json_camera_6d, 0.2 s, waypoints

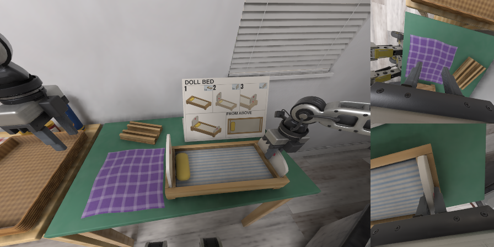R 325 120 468, -1 75 66, 100 -5 8, 10. L -312 38 322, 0 75 66, -14 -65 75, 45. Base. Camera 482, 0 -75 -66
{"right": {"position": [0.325, 0.120, 0.468], "rotation": [-0.091, -0.660, 0.746, 0.996, -0.051, 0.076], "gripper": 0.010}, "left": {"position": [-0.312, 0.038, 0.322], "rotation": [-0.990, 0.096, -0.103, -0.141, -0.652, 0.745], "gripper": 0.045}, "base": [0.000, 0.000, 0.000]}

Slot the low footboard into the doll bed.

{"right": {"position": [0.325, 0.120, 0.468], "rotation": [-0.092, -0.660, 0.746, 0.996, -0.050, 0.078], "gripper": 0.045}, "left": {"position": [-0.312, 0.041, 0.325], "rotation": [-0.990, 0.096, -0.103, -0.140, -0.651, 0.746], "gripper": 0.045}, "base": [0.000, 0.000, 0.000]}
